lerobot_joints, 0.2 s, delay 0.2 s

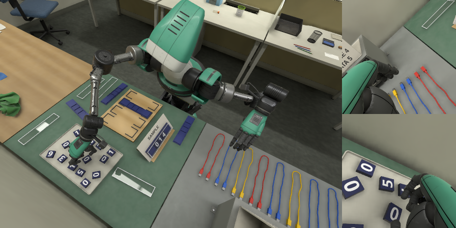R joints 128 14 -114 64 79 -63 69, 746 -56 30, 0 1 -100, 98 -20 0, 25, tips 16 19 106, 16 75 108, 6 44 74, -10 40 66, -22 40 60. L joints 131 123 -57 125 108 -100 6, 301 459 215, 0 0 -100, -100 0 0, 96, tips 15 12 123, 21 -106 124, 4 -106 125, -13 -107 122, -28 -104 102. Torso joints 86. Base. Camera 786 384 821, -52 -29 -81, -59 80 9
{"right_j1.pos": 127.7, "right_j2.pos": 13.6, "right_j3.pos": -113.5, "right_j4.pos": 64.5, "right_j5.pos": 78.7, "right_j6.pos": -62.6, "right_j7.pos": 68.8, "right_grip.pos": 26, "right_thumb_x.pos": 16.5, "right_thumb_y.pos": 19.2, "right_thumb_z.pos": 106.2, "right_index_x.pos": 16.3, "right_index_y.pos": 74.6, "right_index_z.pos": 107.6, "right_middle_x.pos": 6.2, "right_middle_y.pos": 43.8, "right_middle_z.pos": 74.2, "right_ring_x.pos": -10.0, "right_ring_y.pos": 40.3, "right_ring_z.pos": 65.9, "right_little_x.pos": -21.7, "right_little_y.pos": 39.5, "right_little_z.pos": 59.6, "left_j1.pos": 131.2, "left_j2.pos": 122.9, "left_j3.pos": -57.2, "left_j4.pos": 124.6, "left_j5.pos": 108.4, "left_j6.pos": -99.5, "left_j7.pos": 6.0, "left_grip.pos": 100, "left_thumb_x.pos": 15.1, "left_thumb_y.pos": 12.0, "left_thumb_z.pos": 123.1, "left_index_x.pos": 21.1, "left_index_y.pos": -105.7, "left_index_z.pos": 124.2, "left_middle_x.pos": 4.0, "left_middle_y.pos": -106.3, "left_middle_z.pos": 125.3, "left_ring_x.pos": -12.5, "left_ring_y.pos": -106.9, "left_ring_z.pos": 121.6, "left_little_x.pos": -28.1, "left_little_y.pos": -104.4, "left_little_z.pos": 102.2, "t1.pos": 85.6, "forward.pos": 0.0, "left.pos": 0.0, "turn_left.pos": 0.0}

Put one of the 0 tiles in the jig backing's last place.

{"right_j1.pos": 126.6, "right_j2.pos": 14.0, "right_j3.pos": -115.3, "right_j4.pos": 65.5, "right_j5.pos": 78.0, "right_j6.pos": -59.7, "right_j7.pos": 69.2, "right_grip.pos": 26, "right_thumb_x.pos": 16.5, "right_thumb_y.pos": 19.3, "right_thumb_z.pos": 106.2, "right_index_x.pos": 15.8, "right_index_y.pos": 74.7, "right_index_z.pos": 107.6, "right_middle_x.pos": 6.2, "right_middle_y.pos": 43.8, "right_middle_z.pos": 73.4, "right_ring_x.pos": -10.1, "right_ring_y.pos": 40.2, "right_ring_z.pos": 65.2, "right_little_x.pos": -21.4, "right_little_y.pos": 39.5, "right_little_z.pos": 59.6, "left_j1.pos": 131.2, "left_j2.pos": 122.9, "left_j3.pos": -57.1, "left_j4.pos": 124.6, "left_j5.pos": 108.5, "left_j6.pos": -99.6, "left_j7.pos": 6.0, "left_grip.pos": 100, "left_thumb_x.pos": 15.1, "left_thumb_y.pos": 12.0, "left_thumb_z.pos": 123.1, "left_index_x.pos": 21.1, "left_index_y.pos": -105.7, "left_index_z.pos": 124.2, "left_middle_x.pos": 4.0, "left_middle_y.pos": -106.3, "left_middle_z.pos": 125.3, "left_ring_x.pos": -12.5, "left_ring_y.pos": -106.9, "left_ring_z.pos": 121.6, "left_little_x.pos": -28.1, "left_little_y.pos": -104.4, "left_little_z.pos": 102.2, "t1.pos": 85.3, "forward.pos": 0.0, "left.pos": 0.0, "turn_left.pos": 0.0}
